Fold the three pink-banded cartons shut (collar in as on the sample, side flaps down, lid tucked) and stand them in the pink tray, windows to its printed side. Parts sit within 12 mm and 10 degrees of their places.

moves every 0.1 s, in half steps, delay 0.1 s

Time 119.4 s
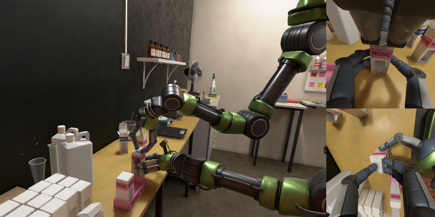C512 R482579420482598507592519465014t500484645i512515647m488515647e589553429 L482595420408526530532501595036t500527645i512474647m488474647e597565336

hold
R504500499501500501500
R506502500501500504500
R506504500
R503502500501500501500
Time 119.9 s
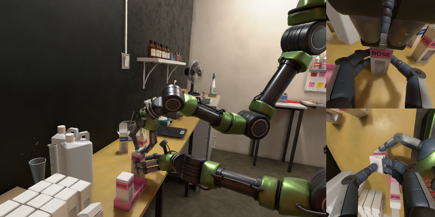C512 R482579420481598507591520465014t500484645i512515647m488515647e589553429 L482595420408526530532501595036t500527645i512474647m488474647e597565336

R500500500499500496500
R499500501497500494500
R499500501497500491500 Lt500496499i500506498m500506498
R499500501497500491500
R503500500497500491500
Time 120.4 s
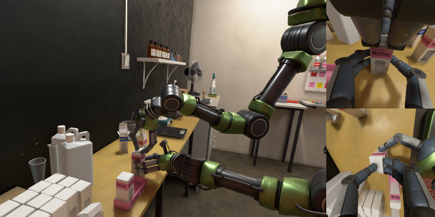C512 R482580420483598506592518465014t500484645i512515647m488515647e589553429 L482595420408526530532501595036t500527645i512474646m488474646e597565336

R504500499496500493500
hold
hold
R503502500
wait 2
R503502500501500504500
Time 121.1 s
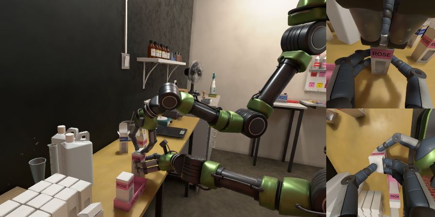C512 R482579420487599505592514464014t500483645i512515647m488515647e587552429 L482595420408526530532501595036t500527645i512475646m488475646e597565336

R501502501503500509500
R499502501503500506500
R499502501501500501500
R500502500499500496500t500501501
R504500499497500494500
